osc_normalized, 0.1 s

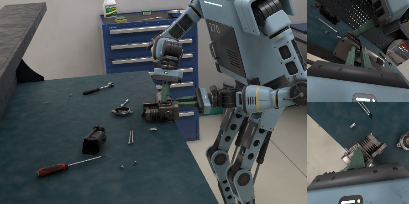R 415 122 91, 32 30 -90, 70 -71 2, 0. L 345 113 61, 97 -24 1, -22 -89 40, 18. Base. Camera 976 1715 697, -29 -89 -34, -94 32 -5

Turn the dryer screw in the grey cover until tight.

[0.000, 0.000, 0.000, 0.000, 0.000, 0.000, 1.00, 0.000, 0.000, 0.000, -0.340, 0.079, -0.004, 0.68, 0.000, 0.000, 0.000]
